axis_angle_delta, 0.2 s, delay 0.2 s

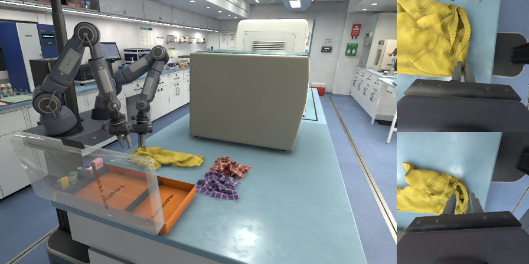R 313 -10 77, 16 15 -98, -98 -5 -17, 33. L 314 112 29, 16 -42 -89, -98 0 -18, 7. Base. Camera 1077 -946 579, -35 87 -34, 93 38 2

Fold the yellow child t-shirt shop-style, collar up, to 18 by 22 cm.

right position: 2.1 -1.5 3.0; rotation: -0.27 0.08 0.96 15.1; gripper: 3.6
left position: 0.0 0.0 0.0; rotation: 0.35 0.93 0.13 0.1; gripper: 0.8
base: 0.0 0.0 0.0
